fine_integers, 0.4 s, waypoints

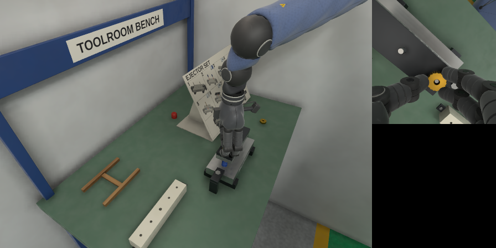R 654 -211 142, -1 0 -100, -73 68 1, 15, tips 0 -19 176, 15 21 178, -15 17 176. Base. Camera 419 265 655, 50 -59 -63, -77 -64 -1
65390,-21054,14236,12449,-28751,-86,1536,0,-1877,17588,1517,2076,17823,-1517,1741,17622,0,0,0

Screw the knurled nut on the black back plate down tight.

65070,-21439,14189,809,-31282,48,92,0,-27,16839,1517,413,17247,-1517,592,17172,-16,-4,0
